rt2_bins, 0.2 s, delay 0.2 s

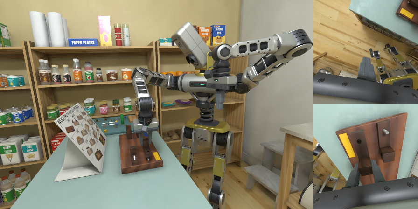R 489 -118 100, -17 -20 -97, 77 -63 0, 30. L 380 200 288, 0 0 -100, -48 -88 0, 0. Base. Camera 1051 383 439, -78 -59 -20, -59 80 -4

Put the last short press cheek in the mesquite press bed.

0 128 128 124 128 128 128 255 128 128 128 128 128 128 255 128 128 128
